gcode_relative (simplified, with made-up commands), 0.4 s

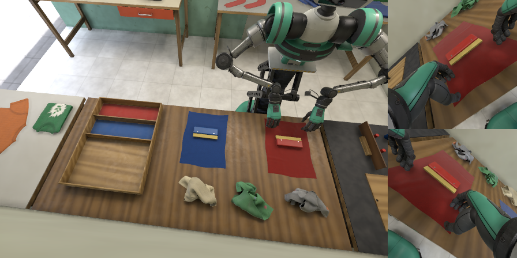R 358 -90 32, -2 9 -100, 99 14 -1, 44, tips 15 18 124, 21 76 125, 4 77 125, -13 77 122, -28 79 110. L 360 100 36, -1 -9 -100, -99 13 -1, 43, tips 15 -18 124, 21 -76 126, 4 -76 125, -12 -77 122, -28 -79 109. Base. Camera 976 -518 962, -47 -5 -88, -12 99 1

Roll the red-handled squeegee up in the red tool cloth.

T1 G91 G1 X-0.5 Y0.8 Z-11.0 A0.0 B0.0 C0.0 S43.8
T2 G91 G1 X0.0 Y-1.0 Z-11.1 A0.0 B0.0 C0.0 S43.7
